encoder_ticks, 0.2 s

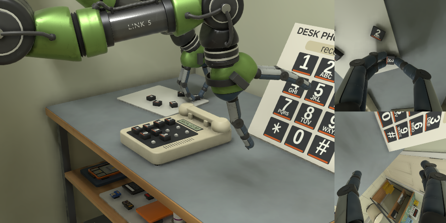R joints 10 -6 105 0 -91 0, 534 -299 1012, 72 -12 -68, 67 -12 73, 126, tips 0 -75 146, 12 74 147, -12 74 147. L joints 4 24 43 12 -28 164, 644 247 865, 0 0 -100, 100 -8 0, 15, tips 0 16 145, 12 -15 146, -12 -15 147. Torso joints 838. Base. Camera 23 -1002 1339, 36 86 -35, 92 -40 -3
2162,1980,3238,2051,1007,2048,126,0,-75,146,12,74,147,-12,74,147,2092,2326,2540,2181,1727,3909,15,0,16,145,12,-15,146,-12,-15,147,838,0,0,2048

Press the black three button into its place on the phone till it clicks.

2162,1980,3238,2051,1007,2048,126,0,-75,146,12,74,147,-12,74,147,2092,2306,2593,2177,1699,3910,0,0,8,142,12,-9,144,-12,-9,145,838,0,0,2048
